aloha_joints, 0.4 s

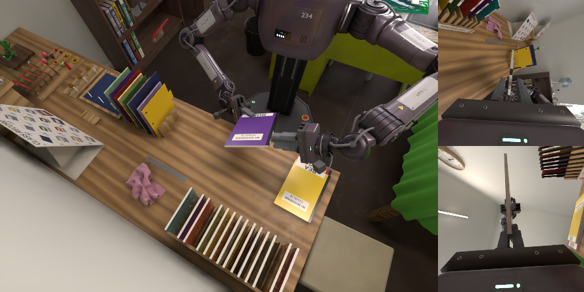R joints 19 50 -71 108 42 37 -47, 452 -38 169, 48 70 53, 39 37 -84, 7. L joints 101 53 -97 88 -34 50 -45, 573 83 280, 3 -91 -42, -39 -39 83, 24. Torso joints 623. Base. Camera 929 99 950, -37 -23 -90, -40 92 -8
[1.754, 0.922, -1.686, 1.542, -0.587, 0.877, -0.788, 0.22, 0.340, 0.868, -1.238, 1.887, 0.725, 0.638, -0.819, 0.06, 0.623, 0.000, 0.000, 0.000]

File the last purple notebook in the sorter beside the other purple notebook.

[1.688, 0.876, -1.660, 1.538, -0.529, 0.841, -0.771, 0.02, 0.340, 0.867, -1.238, 1.887, 0.727, 0.641, -0.820, 0.00, 0.623, 0.000, 0.000, 0.000]
